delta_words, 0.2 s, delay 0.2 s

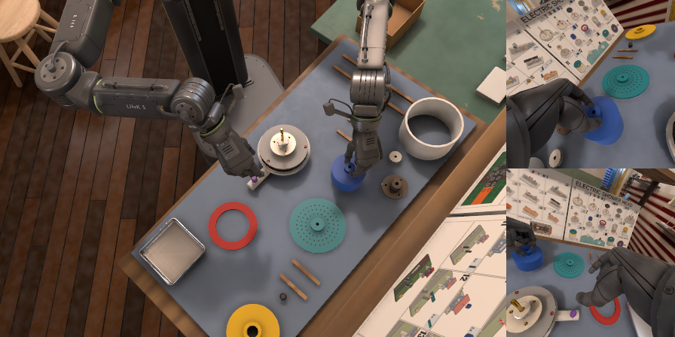R -85 866 359, 32 94 13, 37 0 -93, 26, tips 13 12 104, 13 66 105, 5 36 62, -8 34 56, -18 33 50. L 124 968 381, -25 97 -7, -29 0 96, 9, tips 13 -24 104, 14 -54 105, 5 -37 59, -8 -34 53, -17 -33 48. Base. Camera 1904, -10 92 37, 99 11 0

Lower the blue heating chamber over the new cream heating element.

R right 0 tipaway 0 close 1t500500500i500500500m499500500r500500500l500500500 L left 47 up 75 away 36 cw 4 close 9t501488497i501511496m500500496r500500497l500500498 B500500500
